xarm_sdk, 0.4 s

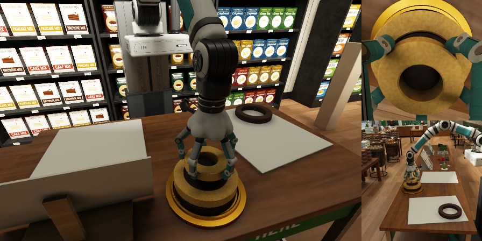R 706 -14 115, 0 0 -100, 62 78 0, 110, tips 0 -67 147, 58 -20 147, 37 49 147, -36 50 147, -57 -20 147. Base. Camera 1014 -205 431, -82 32 -48, 37 93 -1
arm.set_servo_cartesian([705.7, -14.0, 115.0, -179.9, 0.0, 141.6])
arm.set_gripper_position(593)
arm.move_thumb(0.0, -66.5, 146.9)
arm.move_index(58.4, -20.0, 147.1)
arm.move_middle(36.9, 49.1, 147.3)
arm.move_ring(-36.4, 49.6, 147.0)
arm.move_little(-57.3, -19.6, 146.7)
base.move(0.0, 0.0, 0.0)

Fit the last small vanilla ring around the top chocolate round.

arm.set_servo_cartesian([705.2, -14.1, 96.2, -180.0, -0.1, 141.6])
arm.set_gripper_position(513)
arm.move_thumb(0.0, -65.4, 146.9)
arm.move_index(53.6, -18.0, 147.0)
arm.move_middle(33.8, 45.2, 147.3)
arm.move_ring(-33.1, 45.7, 146.9)
arm.move_little(-52.2, -17.1, 146.5)
base.move(-0.1, -0.1, 0.0)
